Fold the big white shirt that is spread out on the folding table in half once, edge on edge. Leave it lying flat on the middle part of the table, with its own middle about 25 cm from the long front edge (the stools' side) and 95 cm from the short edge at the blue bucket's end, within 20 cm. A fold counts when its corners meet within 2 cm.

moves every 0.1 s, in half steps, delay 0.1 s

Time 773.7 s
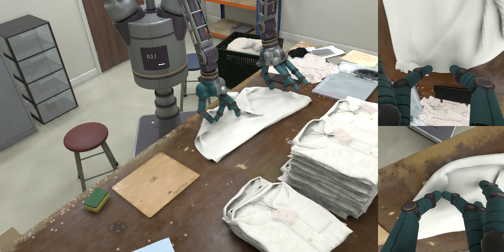C536 R507762621502600501589498546000t500487734i537624732m500514736r463624732e466581668 L598761682517597481435525572052t500542732i537336706m500461734r463336707e571566692

R482480502500512500500
R482480502500512500500
R482480502500512500500e502490508
R482484502500512500500e502492508
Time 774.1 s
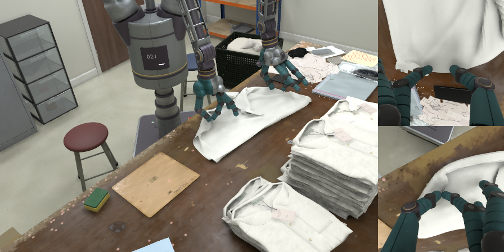C536 R503759621502600500592498538000t500487734i537624732m500514736r463624732e465578668 L598761682517597481435525572052t500542732i537336706m500461734r463336707e571566692

R482488504500512500500e503496505
R482492502500512500500
R486492501500512500500
R485496499500512502500
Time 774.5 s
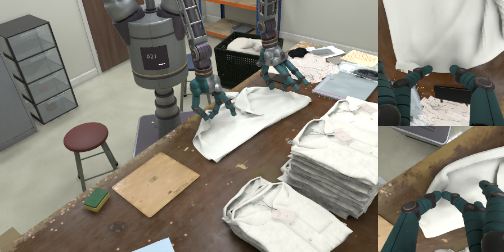C536 R500757621502600500595498530000t500487734i537624732m500514736r463624732e464575669 L598761682517597481435526572052t500542732i537336706m500461734r463336707e571566692

R485498499500512502500
R485500499500512502500
R488500501500512500500
R494502499500510500500
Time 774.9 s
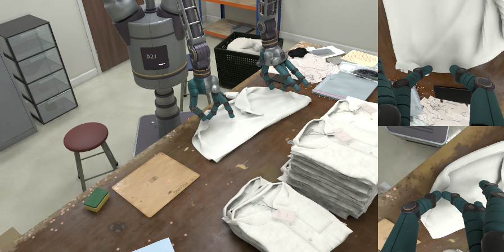C536 R498758620501600500598499520000t500487734i537624732m500514736r463624732e464575669 L598761682517597481435525572052t500542732i537336706m500461734r463336707e571566692

R503506497
R514512497500498500500
R520516496500494500500
R520514498500494498500
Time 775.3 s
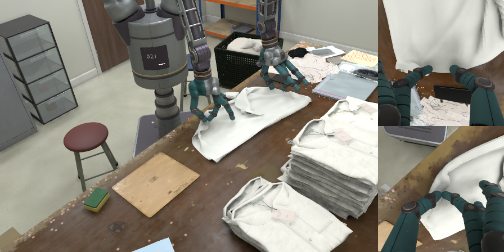C536 R499760620501600501598499519000t500487734i537624732m500514736r463624732e465577669 L598761682517597481435526572052t500542732i537336706m500461734r463336707e571566692

R514506497
hold
hold
hold
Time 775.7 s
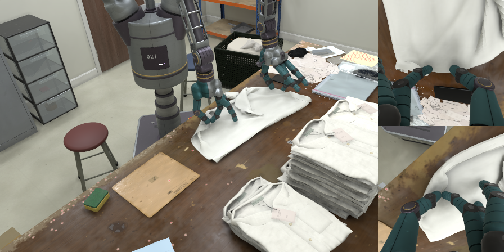C536 R502762619502600501598498521000t500487734i537624732m500514736r463624732e466580668 L598761682517597481435525572052t500542732i537336706m500461734r463336707e571566692

hold
Lt500502501
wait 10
Lt500503500
hold
hold
hold
hold
hold
Lt500502501
hold
hold
hold
hold
hold
Rt500523488i500502499m500466482r500502499
Rt500506494i500516492m500485491r500516492
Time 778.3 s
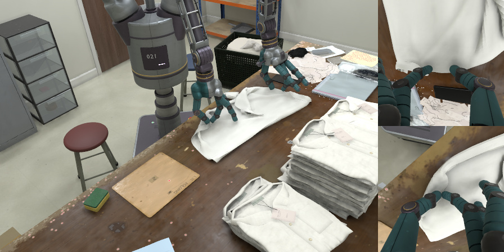C536 R502762619502600500598498521000t500487734i537624732m500514736r463624732e466580668 L598761682517597481435526572052t500542732i537336706m500461734r463336707e571566692

Rt500483497i500527485m500511497r500522488
Rt500480498i500530482m500525499r500529482
Rt500472500i500525482m500529501r500521486
Rt500480501i500516487m500519502r500517487
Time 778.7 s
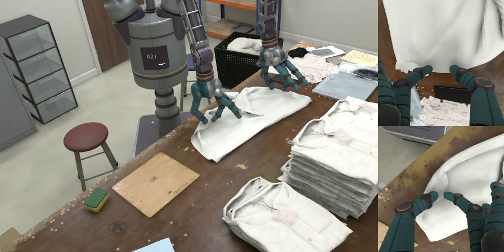C536 R502762619502600500598498521026t500473731i537653716m500527733r463650718e466580668 L598761682517597481435526572052t500542732i537336706m500461734r463336707e571566692

Rt500489501m500506501r500511491
hold
Ri500501499m500499500 Lt500502501
hold
hold
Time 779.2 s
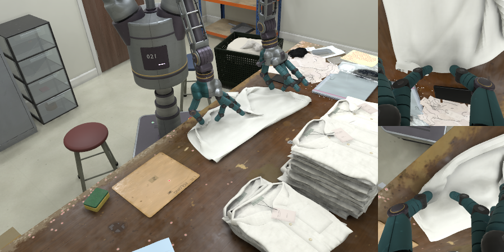C536 R502762619502600500598498521052t500459732i537664706m500539735r463664707e466580668 L598761682517597481435525572052t500541732i537336706m500461734r463336707e571566692

R498494502
hold
R498492502
R498492500
R498488500
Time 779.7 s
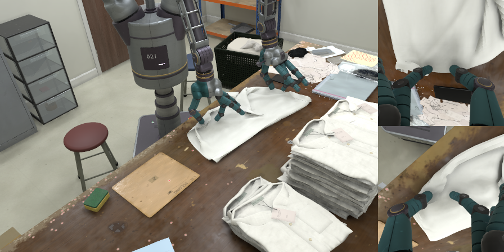C536 R502761619502600500598498521052t500459732i537664706m500539735r463664707e466579668 L598761682517597481435525572052t500541732i537336706m500461734r463336707e571566692

R498484502
R497478505
R495472505
R493464506
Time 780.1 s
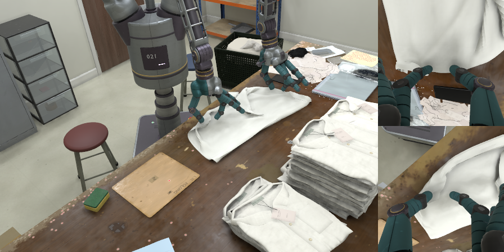C536 R502758619502600500598498521052t500459732i537664706m500539735r463664707e465577669 L598761682517597481435525572052t500541732i537336706m500461734r463336707e571566692

R494456508 Lt500503501
R495452507
R494456508
R493464506e504484518
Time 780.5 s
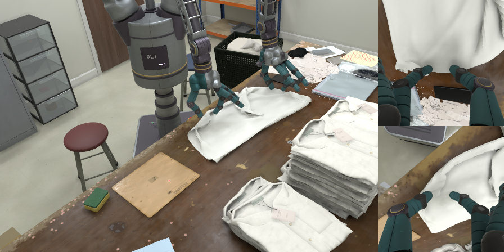C536 R501750620503600500598497521052t500459732i537664706m500539735r463664707e463570671 L598761682517597481435525572052t500542732i537336706m500461734r463336707e571566692

R493474504e507494515
R497486503e506502507
Re506508501
hold
